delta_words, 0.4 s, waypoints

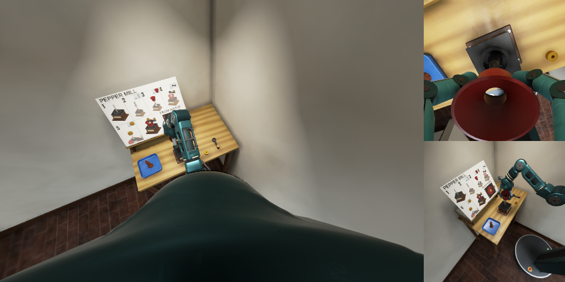R -191 685 406, 0 100 0, 89 0 -45, 49, tips 0 -32 152, 29 17 152, -29 17 152. Base. Camera 874, 0 87 50, 100 0 0

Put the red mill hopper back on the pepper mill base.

R down 39 tipaway 1 close 15t500513495i483492494m516492494 B500500500
